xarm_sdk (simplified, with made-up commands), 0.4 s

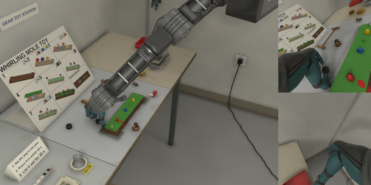R 560 25 200, -1 32 -95, 74 -64 -22, 72, tips 15 -12 123, 16 105 124, 6 44 75, -10 40 66. L 236 789 6, 0 -1 -100, -96 26 0, 20, tips 17 -23 107, 17 -72 108, 6 -44 74, -10 -40 66. Base. Camera -514 1403 862, 52 -61 -59, -75 -66 1
right.set_servo_cartesian([560.3, 25.1, 200.3, -166.7, -13.2, 45.9])
right.set_gripper_position(637)
right.move_thumb(15.1, -12.3, 123.0)
right.move_index(15.5, 105.5, 123.8)
right.move_middle(5.9, 43.9, 74.7)
right.move_ring(-10.2, 40.0, 66.1)
left.set_servo_cartesian([236.2, 788.8, 5.6, 179.9, -0.5, -105.2])
left.set_gripper_position(178)
left.move_thumb(16.7, -22.6, 106.6)
left.move_index(17.0, -71.6, 107.9)
left.move_middle(6.0, -43.8, 74.2)
left.move_ring(-10.0, -40.0, 66.1)
base.move(0.0, 0.0, 0.0)

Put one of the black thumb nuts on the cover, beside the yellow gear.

right.set_servo_cartesian([560.3, 25.3, 200.3, -166.6, -13.2, 45.9])
right.move_thumb(14.9, -12.0, 123.1)
right.move_index(15.7, 105.6, 124.2)
right.move_middle(5.9, 43.9, 74.6)
right.move_ring(-10.2, 40.2, 66.5)
left.set_servo_cartesian([237.1, 789.2, -1.5, 179.9, -0.4, -105.3])
left.set_gripper_position(180)
left.move_thumb(16.9, -22.5, 106.8)
left.move_index(17.0, -71.8, 108.0)
left.move_middle(6.0, -43.8, 73.4)
left.move_ring(-10.0, -40.0, 66.2)
base.move(-0.2, -0.1, 0.0)
